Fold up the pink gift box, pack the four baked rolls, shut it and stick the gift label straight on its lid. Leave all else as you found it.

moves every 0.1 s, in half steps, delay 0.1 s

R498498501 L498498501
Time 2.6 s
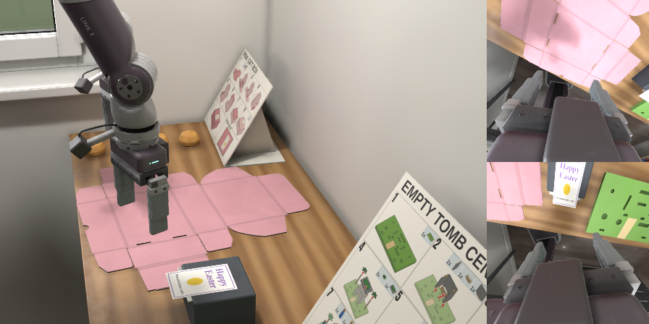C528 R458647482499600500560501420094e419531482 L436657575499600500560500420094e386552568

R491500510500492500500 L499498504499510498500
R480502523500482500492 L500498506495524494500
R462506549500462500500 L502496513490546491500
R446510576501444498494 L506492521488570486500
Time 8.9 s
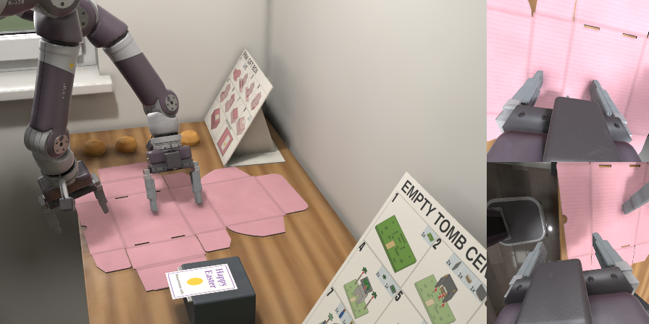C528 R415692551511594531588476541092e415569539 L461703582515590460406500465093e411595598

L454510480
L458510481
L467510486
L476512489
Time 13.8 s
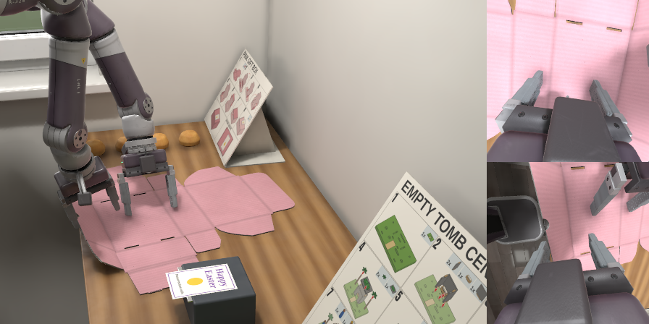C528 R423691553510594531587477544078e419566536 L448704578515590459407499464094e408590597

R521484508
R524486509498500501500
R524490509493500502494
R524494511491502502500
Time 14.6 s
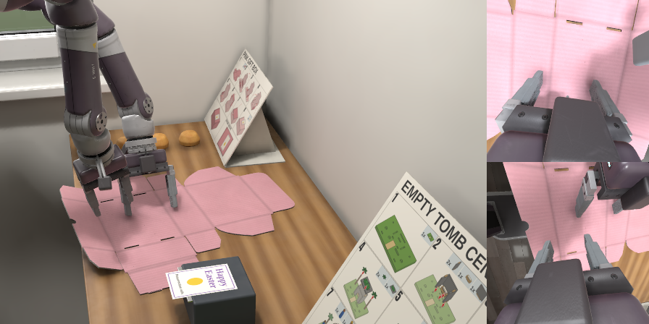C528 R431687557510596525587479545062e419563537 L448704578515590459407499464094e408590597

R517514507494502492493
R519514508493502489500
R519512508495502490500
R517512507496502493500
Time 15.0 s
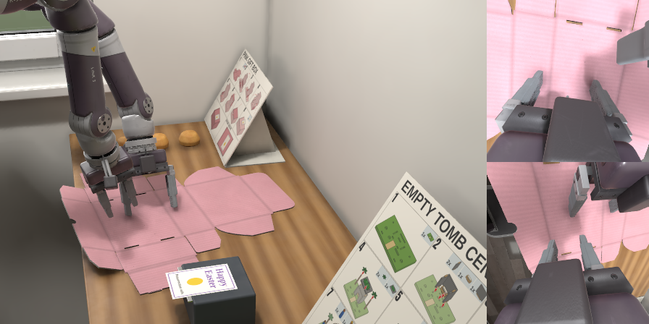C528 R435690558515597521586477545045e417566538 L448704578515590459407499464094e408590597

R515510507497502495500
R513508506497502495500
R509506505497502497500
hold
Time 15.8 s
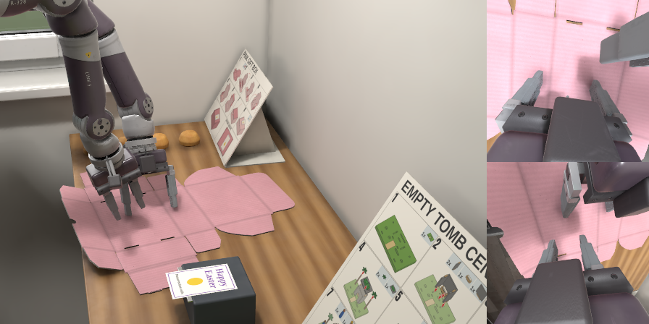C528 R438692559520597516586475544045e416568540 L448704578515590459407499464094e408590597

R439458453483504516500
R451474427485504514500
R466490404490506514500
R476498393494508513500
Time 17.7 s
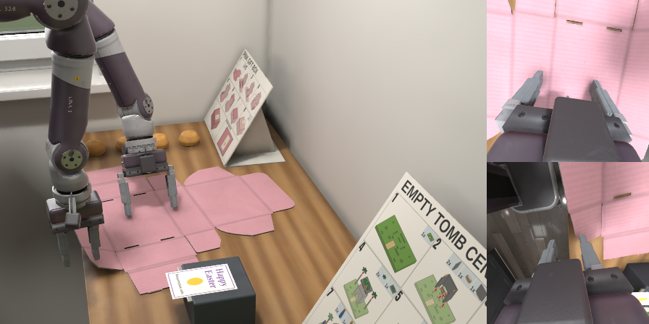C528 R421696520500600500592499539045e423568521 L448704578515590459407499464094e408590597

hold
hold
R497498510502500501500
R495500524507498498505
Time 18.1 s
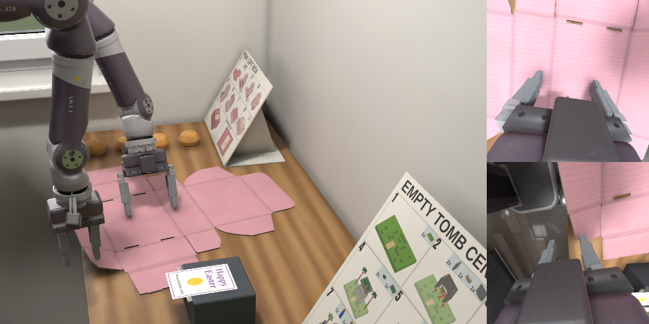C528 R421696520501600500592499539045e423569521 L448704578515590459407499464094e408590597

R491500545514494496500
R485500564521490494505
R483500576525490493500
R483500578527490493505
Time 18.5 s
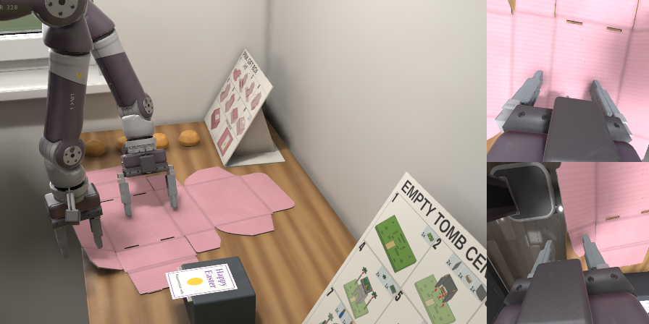C528 R419696531504599511590492543055e421569526 L448704578515590459407499464094e408590597

R485500579528490492500
R485504577528490492500
R493522558521492494500
R504536537511496497500
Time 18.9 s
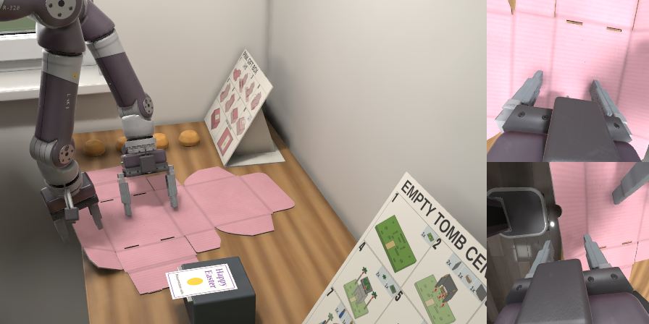C528 R416697546508595529586479546060e417572534 L448704578515590459407499464094e408590597

R511524518
R516498511
R515482507
R513476506
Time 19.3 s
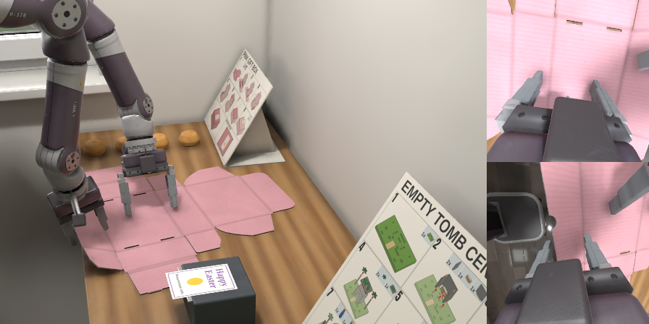C528 R418700550509594532585477546060e418577536 L448704578515590459407499464094e408590597

R515472507
R518472510
R520474510
R524474511
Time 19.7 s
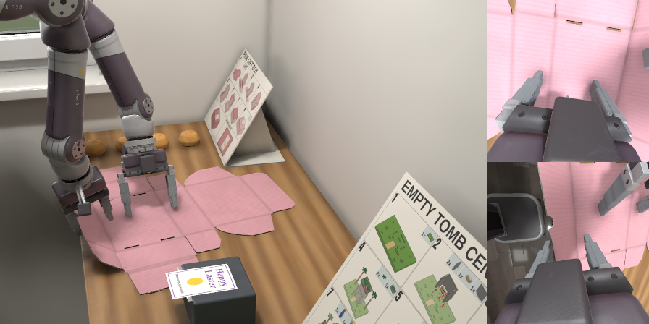C528 R421695551508595531586477546061e418571534 L448704578515590459407499464094e408590597

R528476512500500500500
R531482514496500501500
R533488516494502500500
R535492517492502498494
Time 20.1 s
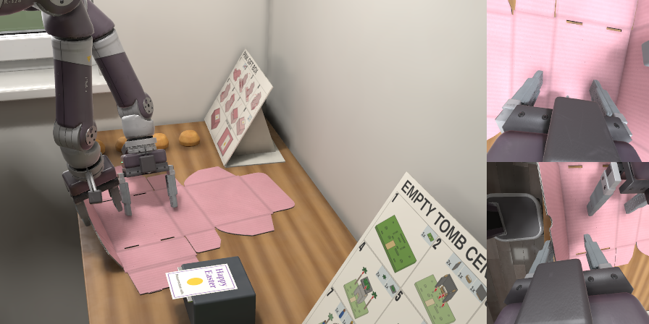C528 R425691553508595530586479547061e419566534 L448704578515590459407499464094e408590597

R536496519491502495500
R536500519490502493491
R534504519491502489500
R533508516493502488496
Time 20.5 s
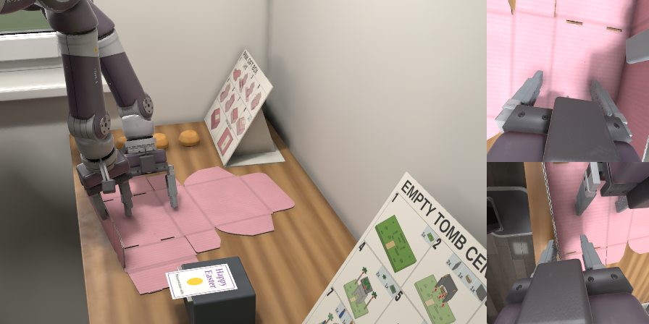C528 R433690556511597522586480547048e418565536 L448704578515590459407499464094e408590597

R531510516495502488500
R527510514495502488500
R521510513497502491500
R518510510497502495500
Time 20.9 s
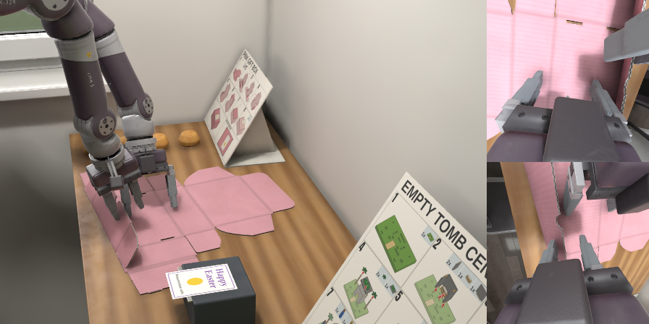C528 R438692559518597517585476547044e414569536 L448704578515590459407499464094e408590597

R513508506
R505502504
R490488497500500500500
R476474491495500503500
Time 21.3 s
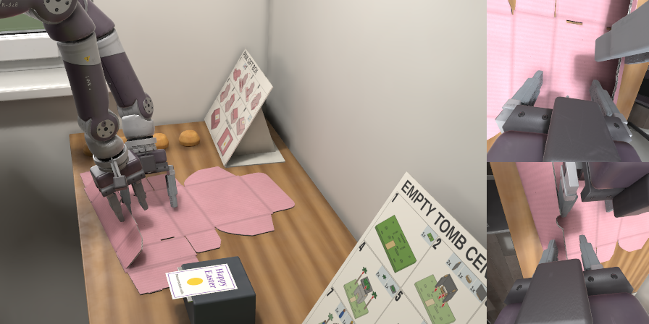C528 R440693559519597516585476546044e415571537 L448704578515590459407499464094e408590597

R454460478489502509500
R440456463483502514500
R446466436485504514500
R462484409488506513500
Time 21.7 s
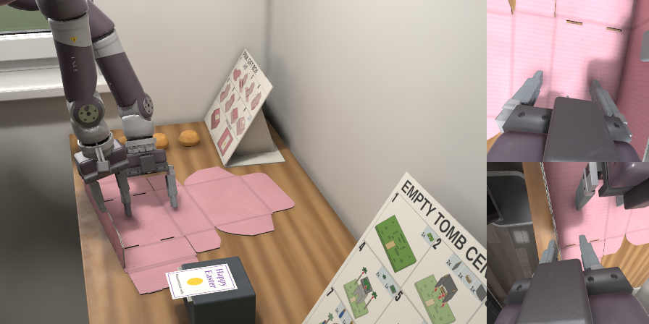C528 R430685554513599508587485547044e413561539 L448704578515590459407499464094e408590597

R473496394492506512500
R478500391494506513500
R480502392494508513500
R480510398493508510500
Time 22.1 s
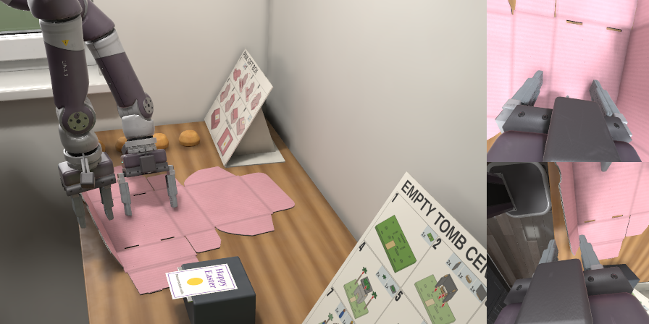C528 R426684533505600503590494544044e413558527 L448704578515590459407499464094e408590597

R483536424493504508500
R488560455496502505500
R491558481
R493540494
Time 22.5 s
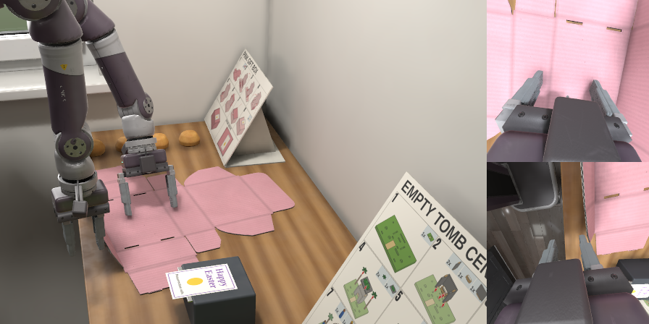C528 R423692520500600500591500541044e415563517 L448704578515590459407499464094e408590597

R496520499
R498508499
hold
hold
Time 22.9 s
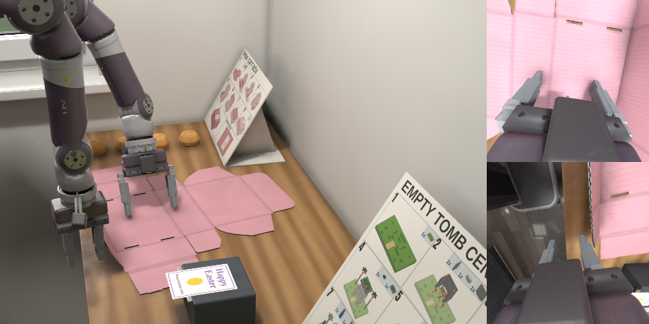C528 R423696520500600500591500541044e415569516 L448704578515590459407499464094e408590597

R499514496500500500504e515514505
R500530492500502500510e528526504
R508530494e530528505
R516518501500500500506e524518503
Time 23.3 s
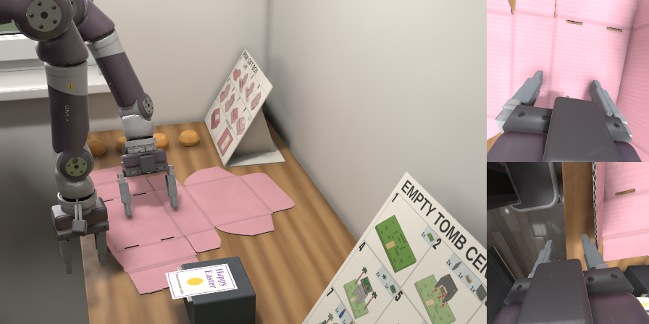C528 R423700519499600500592501540054e418572517 L448704578515590459407499464094e408590597

R521506506e517508505
R522502511500500500506e515502507
R523500513e512502508
R523500513500500500506e514500508 Le499512498
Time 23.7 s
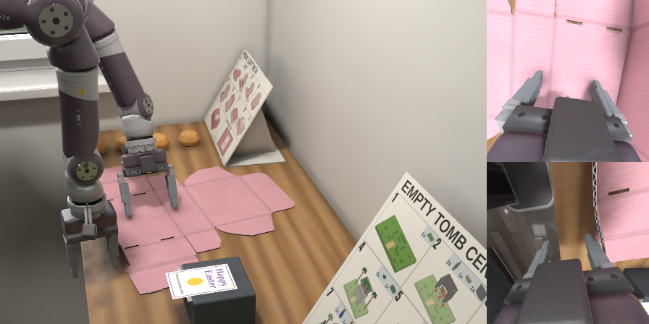C528 R427701520499600500592501540066e422574518 L448704578515590459407499464094e408590597

R522498517
R523498521501500498506
R519500527
R516500532500500500500
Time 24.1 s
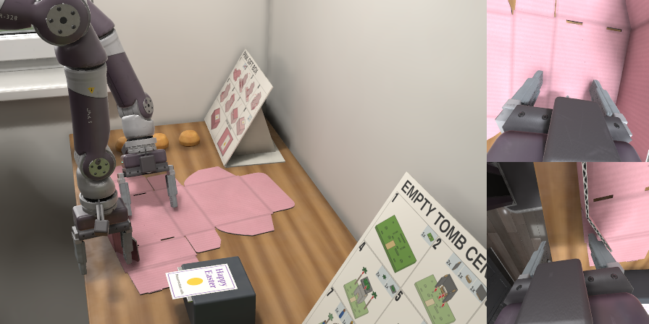C528 R432701524500600500592500540077e424574520 L448704578515590459407499464094e407590597

R509498538
R504498543
R495500544
R489500545
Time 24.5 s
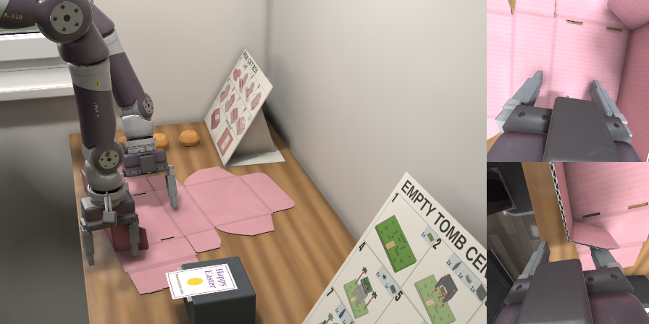C528 R434701530500600500592500540077e423575525 L448704578515590459407499464094e407590597

R485498543
R481498542500500500494
R480498540
R481496534502498501468
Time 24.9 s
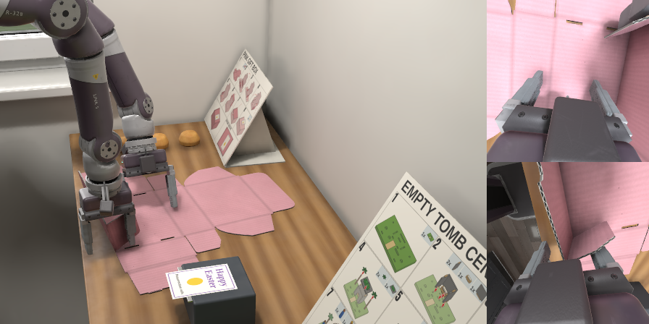C528 R431701540500600499592500540071e420575531 L448704578515590459407499464094e407590597

R490496526
R501498517500500500472
R507498511
R507500506499500502491
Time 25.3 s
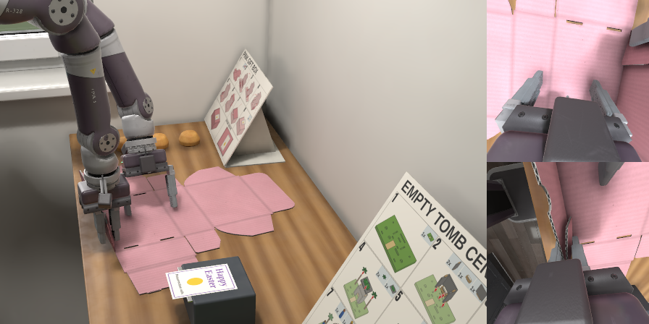C528 R430701545500600500592500540017e418575535 L448704578515590459407499464094e407590597

R507500504502500501492
R502500501499500502494 L499516498
R500500500499498502494
R500500500499498502494
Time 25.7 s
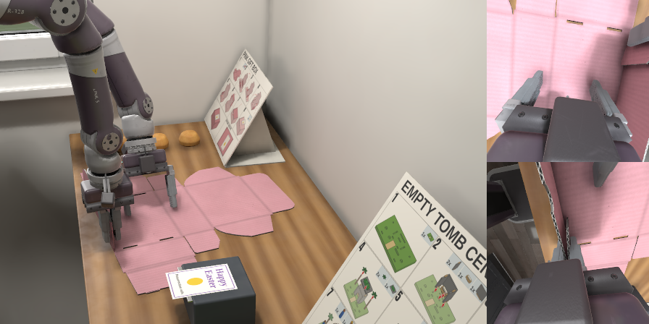C528 R431701546500600500592500539011e418575535 L448704578515590459407499464094e407590597

Re549488540
R500500500500498500513
hold
hold
hold
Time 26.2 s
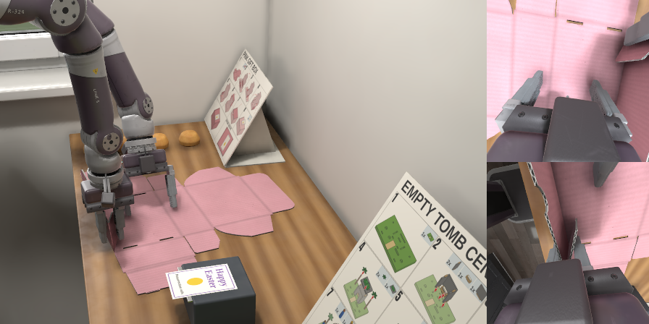C528 R431701546500600500592500540024e418575535 L448704578515590459407499464094e407590597

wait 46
R500496500
R500476500
R500450500
R502424501
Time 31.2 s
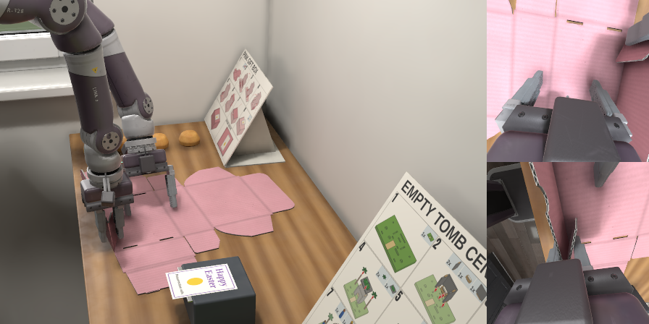C528 R431699546500600500592500540024e418574535 L448704578515590459407499464094e407590597

R507412498500504500493
R534428485499526502500
R567456472499552502492
R591484460499572502500
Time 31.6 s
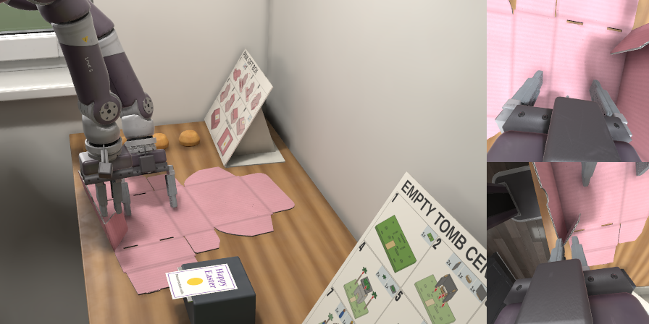C528 R433683545500600500594499534017e414560530 L448704578515590459407499464094e408590597

R598496458500578500504
R597502469500582500500
R593506482500584500528
R586514507499586502500
